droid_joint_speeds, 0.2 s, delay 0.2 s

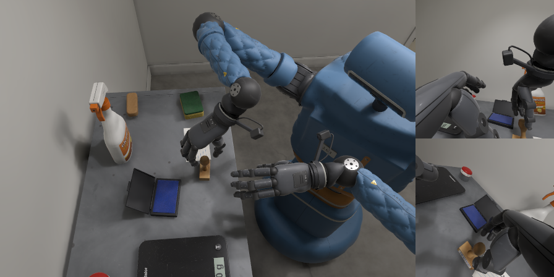R joints -24 126 68 121 86 -94 90, 531 -286 89, 0 0 -100, 86 -50 0, 45, tips 17 16 124, 26 77 125, 6 77 124, -15 77 121. L joints 121 17 -89 122 19 -61 129, 519 -151 141, 29 -80 -53, -82 8 -57, 96, tips 17 13 122, 29 -106 123, 6 -107 125, -18 -107 121. Torso joints 159. Camera 838 -7 769, -43 -38 -82, -65 76 0

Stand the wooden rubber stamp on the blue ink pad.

[-0.01, 0.01, -0.01, 0.01, -0.02, 0.02, 0.02, 0.80, 0.000, 0.001, 0.000, 0.001, -0.007, 0.001, 0.000, -0.010, 0.000, -0.001, -0.007, 0.000, 0.00, 0.00, 0.00, 0.00, 0.00, 0.00, 0.00, 0.00, 0.000, 0.000, 0.000, 0.000, 0.000, 0.000, 0.000, 0.000, 0.000, 0.000, 0.000, 0.000, 0.000]
